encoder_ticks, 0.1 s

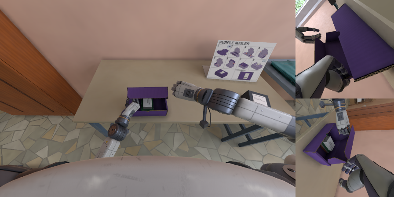R joints 40 68 -52 144 32 -53 -12, 459 -176 992, 71 -18 -68, 26 97 1, 22, tips 15 28 124, 21 65 125, 4 65 125, -13 66 121, -28 68 109. L joints -19 10 -21 120 -59 -5 -22, 488 106 911, 96 29 2, -28 94 -17, 0, tips 15 -33 124, 21 -45 123, 4 -49 125, -12 -52 120, -28 -49 109. Torso joints 701. Base. Head 0 54. Camera 122 0 1402, 58 0 -81, 0 -100 0
2498,2821,1452,3683,2409,1442,1916,22,15,28,124,21,65,125,4,65,125,-13,66,121,-28,68,109,1834,2165,1805,3412,1372,1997,1802,0,15,-33,124,21,-45,123,4,-49,125,-12,-52,120,-28,-49,109,701,0,0,2048,2048,2666

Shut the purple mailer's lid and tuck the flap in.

2574,2757,1471,3666,2513,1309,1957,22,15,28,124,21,65,125,3,66,125,-13,65,121,-28,68,109,1836,2166,1807,3408,1376,1999,1806,0,20,-49,119,20,-38,119,5,-45,123,-12,-51,120,-27,-47,108,700,0,0,2048,2046,2665
